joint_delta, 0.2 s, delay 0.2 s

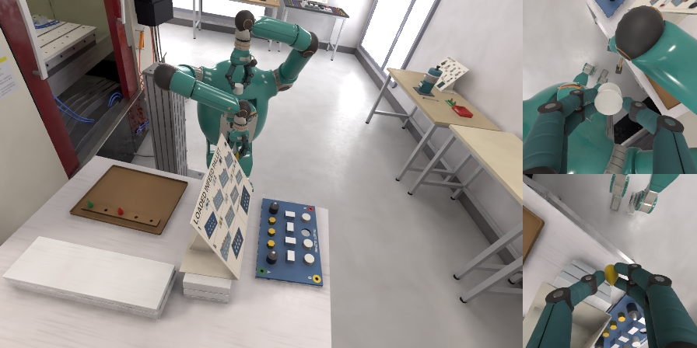R joints 120 50 -96 112 109 -72 -28, 394 -63 196, 0 0 -100, -31 95 0, 10, tips 0 -14 145, 12 14 146, -12 12 146. L joints 149 36 -80 82 -41 100 18, 294 -66 484, 0 0 -100, 42 -91 0, 31, tips 0 25 145, 12 -24 146, -12 -24 146. Torso joints 469. Base. Camera 1322 -320 969, -69 29 -67, 26 95 15

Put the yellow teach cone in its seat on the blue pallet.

R500500500499501500498490t500508497i500492497m500495499 L500499500498500501499485t500484495i500514496m500512496 B555528529
